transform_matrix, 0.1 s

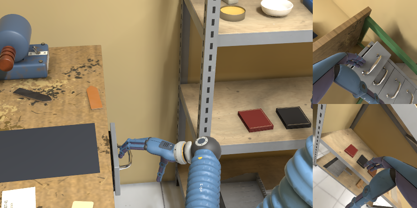R 632 7 705, 0 0 -100, 100 0 0, 116, tips 15 -27 139, 23 111 142, 6 111 142, -11 111 137. L 663 550 548, 26 50 -83, -39 -73 -56, 116, tips 15 27 139, 23 -111 142, 6 -111 142, -11 -112 138. Camera -574 669 1575, 83 -11 -54, -13 -99 1
right matrix: 0.000 1.000 -0.003 0.632 1.000 0.000 -0.002 0.007 -0.002 -0.003 -1.000 0.705; gripper: 0.116; thumb: 0.015 -0.027 0.139; index: 0.023 0.111 0.142; middle: 0.006 0.111 0.142; ring: -0.011 0.111 0.137
left matrix: 0.886 -0.387 0.256 0.663 -0.464 -0.734 0.496 0.550 -0.004 -0.558 -0.830 0.548; gripper: 0.116; thumb: 0.015 0.027 0.139; index: 0.023 -0.111 0.142; middle: 0.006 -0.111 0.142; ring: -0.011 -0.112 0.138

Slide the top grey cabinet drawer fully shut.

right matrix: 0.000 1.000 -0.001 0.632 1.000 0.000 -0.001 0.006 -0.001 -0.001 -1.000 0.705
left matrix: 0.887 -0.385 0.255 0.663 -0.461 -0.735 0.496 0.590 -0.004 -0.558 -0.830 0.548; ring: -0.012 -0.116 0.136
